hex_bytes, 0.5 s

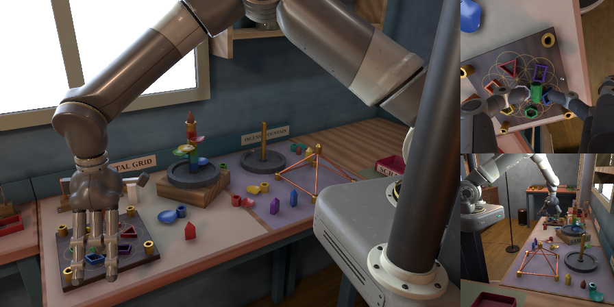R -269 469 587, 0 100 1, 12 1 -99, 34, tips 0 -30 158, 30 119 162, 0 27 160, -30 119 162. Camera 519, 0 42 91, 100 1 0

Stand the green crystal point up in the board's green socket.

7FD8038E884D7EE81FCE08008008008008068018007FD7FE800806801
